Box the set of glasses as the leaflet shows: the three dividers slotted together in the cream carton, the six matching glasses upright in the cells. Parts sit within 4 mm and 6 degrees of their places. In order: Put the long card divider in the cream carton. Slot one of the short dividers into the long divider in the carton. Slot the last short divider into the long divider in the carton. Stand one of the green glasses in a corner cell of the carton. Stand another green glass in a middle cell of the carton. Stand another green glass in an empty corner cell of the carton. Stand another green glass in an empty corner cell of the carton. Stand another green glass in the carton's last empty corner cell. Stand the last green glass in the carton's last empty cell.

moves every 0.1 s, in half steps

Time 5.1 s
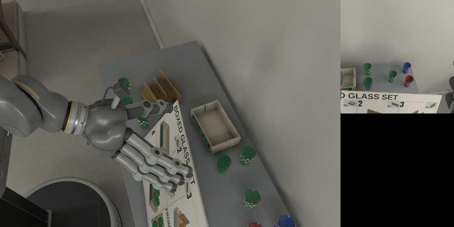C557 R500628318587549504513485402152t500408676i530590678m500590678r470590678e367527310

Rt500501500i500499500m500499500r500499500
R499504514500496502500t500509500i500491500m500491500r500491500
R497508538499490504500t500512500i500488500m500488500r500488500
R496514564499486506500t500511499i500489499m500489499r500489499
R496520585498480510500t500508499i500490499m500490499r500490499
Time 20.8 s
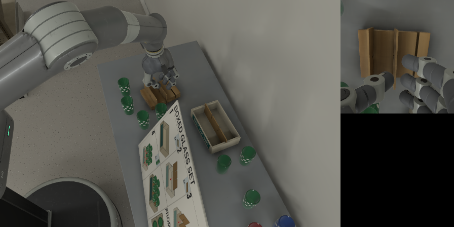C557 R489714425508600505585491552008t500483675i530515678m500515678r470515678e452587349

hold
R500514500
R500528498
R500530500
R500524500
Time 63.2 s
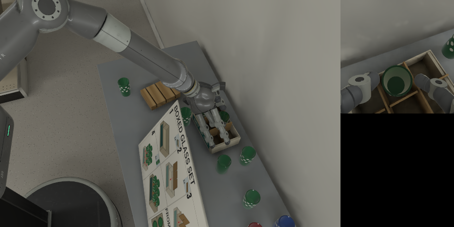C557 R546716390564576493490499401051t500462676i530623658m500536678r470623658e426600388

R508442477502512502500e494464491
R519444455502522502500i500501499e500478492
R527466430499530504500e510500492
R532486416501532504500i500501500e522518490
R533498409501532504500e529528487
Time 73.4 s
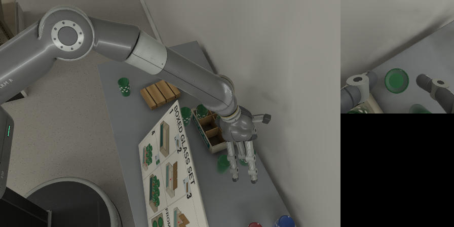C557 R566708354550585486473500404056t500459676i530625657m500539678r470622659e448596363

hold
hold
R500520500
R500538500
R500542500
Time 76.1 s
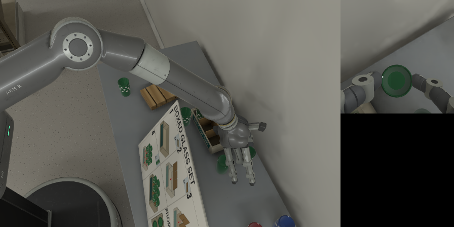C557 R566719354550586486473500404039t500466676i530611668m500529678r470609669e450604363

R500496500i500492505r500499501
R500480500i500492505r500496502
R500458500i500492505r500494503
R500432500i500493503r500496502
R497414504500502500500r500496502
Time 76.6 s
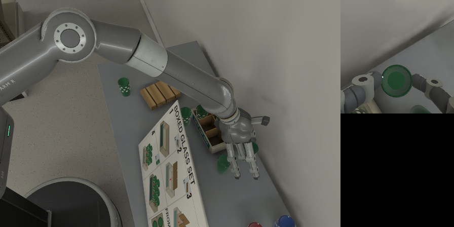C557 R566708354550585486473500404039t500466676i530598675m500529678r470602673e448598363

R487416524500504502500i500497501r500495502
R477430549500504502500i500497501r500495502
R467456569500504500500
R458480584500504500500r500496501
R455494589498504500500
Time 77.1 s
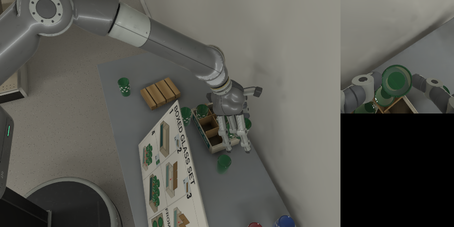C557 R557695371549586485469501405039t500466676i530595676m500530678r470596676e438589373

R455498589498504500500
R455500587500504500500
R456500585500504502500
R456502585500504502500
R460502584500504500500
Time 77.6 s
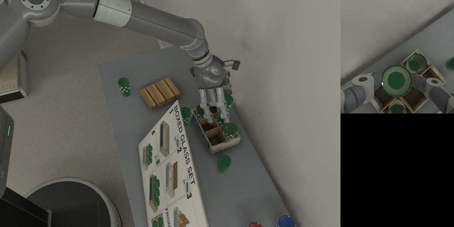C557 R545695395548586482465500406039t500466676i530595676m500529678r470594676e425594386

R468508565
R477512545
R488510520500500500500
hold
hold
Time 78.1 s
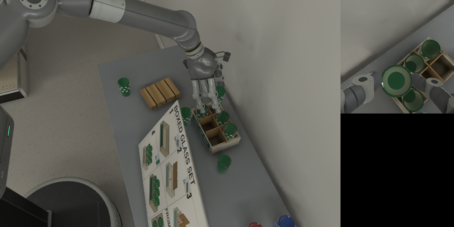C557 R541697404548586482465500406039t500466676i530595676m500529678r470594676e421598391

hold
R500518498
R500538498
R500554498
R500560500
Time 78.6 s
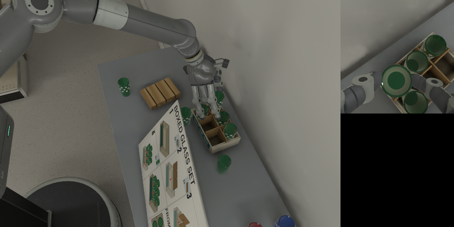C557 R541706404548586482465500406039t500466676i530595676m500529678r470594676e422602391

R498560498
R500552498
R500540500
R498528500t500509498m500487497
Rt500503499m500496499
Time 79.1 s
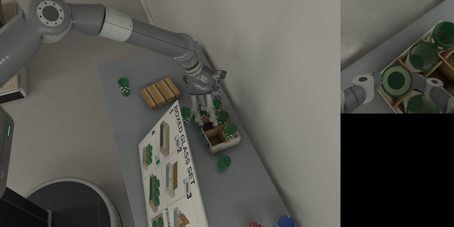C557 R541718403548586482465500406040t500466676i530595676m500530678r470594676e424611392

R500502500t500499500m500501500
Rt500498500m500502500
Rt500496500m500503500
Rt500496500m500503500
Ri500504498m500503500r500504498
Ri500514492m500503500r500516492
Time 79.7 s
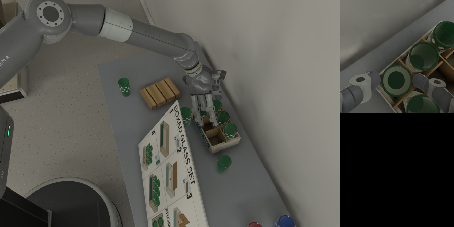C557 R541718403548586482465500406049t500462676i530595676m500534678r470594676e424611392

Ri500520489r500519490
Ri500520488r500516491
Ri500513491r500512492
Ri500509493r500510493
Ri500506495r500509493
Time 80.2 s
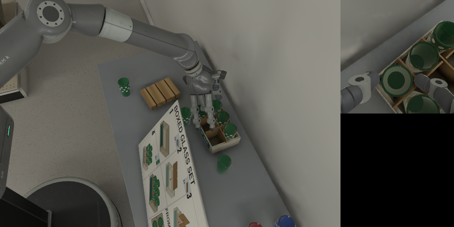C557 R541718403548586482465500406051t500462676i530618662m500536678r470617663e424611392

R500496500
R500474500e503478496
R496448501500498500500t500497500i500502499m500503500
R470438511500488500500i500502498r500502499
R439448523500474500500i500502499
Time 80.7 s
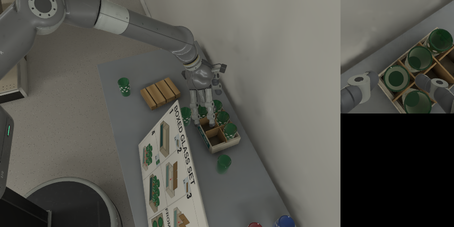C557 R538709404549586484469500405054t500460676i530624657m500538678r470623658e421602392

R416468533500468500500
R404490535500466500500i500504496r500501499
R400500536500466502500i500503497
R400500536500466502500i500503497
R400500534500466500500i500504497
